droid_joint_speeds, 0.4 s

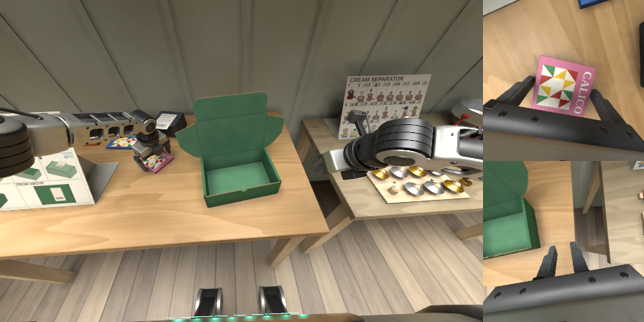R joints 80 74 -91 136 54 -68 58, 401 -241 161, 49 7 -87, 19 -98 3, 26. L joints 82 34 -114 58 83 -60 88, 578 337 15, 15 22 -97, 84 -55 0, 110. Torso joints 419. Base. Head -2 48. Camera 118 -2 510, 66 -2 -75, -3 -100 0

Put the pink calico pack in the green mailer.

[0.00, 0.00, 0.00, 0.00, 0.00, 0.00, 0.00, 0.76, 0.00, 0.00, 0.00, 0.00, 0.00, 0.00, 0.00, 0.08, 0.000, 0.000, 0.000, 0.000, 0.00, 0.00]
